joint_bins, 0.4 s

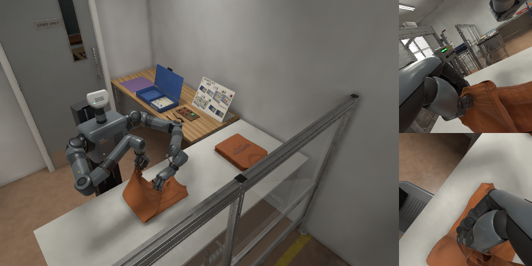R joints 71 38 -52 128 95 -99 21, 344 19 1003, -18 -48 -86, 7 86 -50, 0, tips 16 39 124, 24 51 125, 6 51 125, -13 47 121. L joints 55 53 -43 100 120 -52 -39, 565 -7 1002, -7 -50 -86, -16 86 -49, 0, tips 18 -44 121, 25 -61 126, 6 -59 125, -13 -53 121. Torso joints 605. Base. Camera 1415 -651 2195, -51 61 -60, 75 66 2

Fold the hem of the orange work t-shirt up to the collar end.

127 129 129 129 128 128 128 0 128 128 128 128 128 128 128 128 128 128 128 128 129 126 127 127 127 128 128 0 128 128 128 128 128 128 128 128 128 128 128 128 128 128 128 128
